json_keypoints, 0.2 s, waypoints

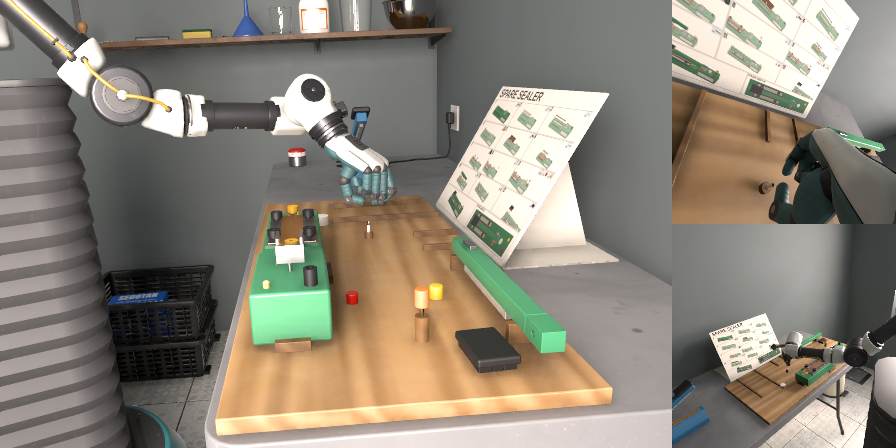R 597 -364 73, 0 0 -100, 63 -78 0, 3, tips 18 32 105, 19 57 105, 6 44 72, -10 40 64, -21 39 58. Base. Camera 121 -1201 315, 42 87 -27, 89 -45 -5
{"arm": {"points": [596.7, -364.6, 193.0, 589.3, -355.4, 73.0, 603.8, -373.4, 73.0], "thumb": [17.7, 31.9, 104.6], "index": [19.0, 56.5, 104.9], "middle": [6.0, 43.6, 71.9], "ring": [-10.1, 40.0, 64.3], "little": [-21.4, 38.9, 58.3]}, "base": [0.0, 0.0, 0.000]}

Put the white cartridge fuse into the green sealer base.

{"arm": {"points": [596.7, -364.7, 193.0, 588.6, -354.7, 73.0, 604.4, -374.5, 73.0], "thumb": [17.1, 31.0, 106.2], "index": [18.0, 61.5, 107.9], "middle": [5.9, 43.7, 73.7], "ring": [-10.2, 40.1, 65.9], "little": [-21.2, 38.9, 60.4]}}
